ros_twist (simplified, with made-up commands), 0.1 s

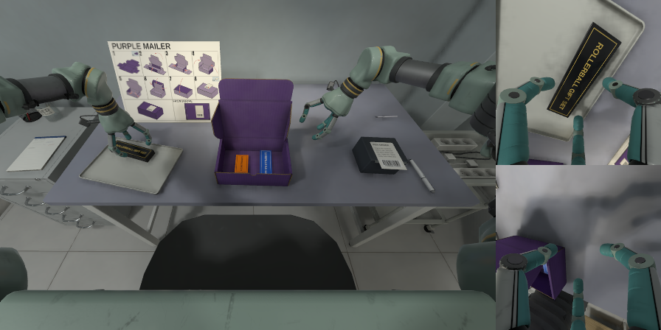R 597 -231 848, 0 42 -91, -50 -79 -36, 74, tips 0 -45 147, 39 23 146, -39 22 147. L 564 420 796, 0 0 -100, 75 66 0, 82, tips 0 50 146, 42 -24 146, -43 -25 146. Base. Head 0 53. Camera 101 0 1289, 60 0 -80, 0 -100 0

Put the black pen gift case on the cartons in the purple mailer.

right_twist: {linear: {x: 0.000, y: 0.000, z: 0.000}, angular: {x: 0.00, y: 0.00, z: 0.00}}
right_gripper: {position: 0.074}
right_thumb: {thumb_x: 0.000, thumb_y: 0.000, thumb_z: 0.000}
right_index: {index_x: 0.000, index_y: 0.000, index_z: 0.000}
right_middle: {middle_x: 0.000, middle_y: 0.000, middle_z: 0.000}
left_twist: {linear: {x: 0.001, y: 0.000, z: -0.071}, angular: {x: 0.00, y: 0.00, z: 0.00}}
left_gripper: {position: 0.083}
left_thumb: {thumb_x: 0.000, thumb_y: 0.000, thumb_z: 0.000}
left_index: {index_x: 0.000, index_y: 0.000, index_z: 0.000}
left_middle: {middle_x: 0.000, middle_y: 0.000, middle_z: 0.000}
cmd_vel: {linear: {x: 0.000, y: 0.000}, angular: {z: 0.00}}
head: {pan: 0.00, tilt: 0.00}
